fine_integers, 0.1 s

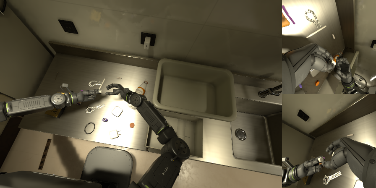R 532 -7 948, -25 95 -18, 91 16 -39, 29, tips 13 19 104, 20 60 105, 5 60 105, -8 34 56, -18 33 50. L 516 48 938, 22 -96 16, -53 2 85, 8, tips 13 -30 104, 20 -51 106, 5 -50 105, -8 -36 48, -18 -35 43. Base. Camera 248 -212 1666, 38 2 -92, 16 -99 5
53184,-677,94777,-13606,-11716,-6638,2877,1257,1855,10424,2006,5992,10519,514,5994,10488,-833,3361,5568,-1796,3278,5002,51609,4826,93801,14192,-2234,6362,767,1295,-2988,10438,1990,-5074,10567,530,-4955,10512,-815,-3562,4779,-1816,-3492,4342,0,0,0

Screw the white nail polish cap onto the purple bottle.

53165,-650,94795,-13602,-11722,-6645,2867,1245,1835,10425,2005,6011,10522,512,6053,10504,-837,3366,5613,-1815,3281,4975,51762,4632,93848,14162,-1908,6433,0,1375,-3738,10215,1923,-4620,10390,519,-4634,10390,-831,-3495,4836,-1772,-3444,4384,0,5,-2
